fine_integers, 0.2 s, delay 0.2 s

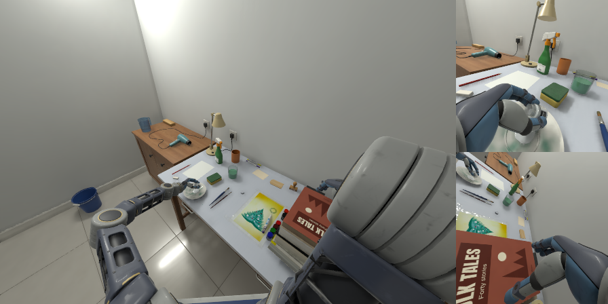R 496 -381 346, 0 0 -100, 100 0 0, 81, tips 13 -10 103, 18 89 104, 3 90 105, -11 90 102. L 868 162 58, 13 -82 -56, -99 -16 0, 21, tips 13 -23 104, 20 -56 106, 5 -57 105, -8 -36 47. Camera 151 -4 796, 83 -4 -56, -5 -100 0
49575,-38083,34643,-22197,-22206,26,8060,1251,-1033,10330,1776,8897,10428,329,8961,10529,-1056,8988,10219,86827,16152,5834,17830,-15222,9416,2103,1300,-2298,10436,1988,-5633,10563,518,-5689,10497,-831,-3575,4657

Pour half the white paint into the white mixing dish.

49579,-38077,34652,-22202,-22205,12,8060,1251,-1033,10330,1776,8897,10428,329,8961,10529,-1056,8988,10219,86864,16254,5908,19257,-16421,7832,637,1366,-3396,10144,1892,-5028,10412,514,-5118,10300,-827,-3532,4690
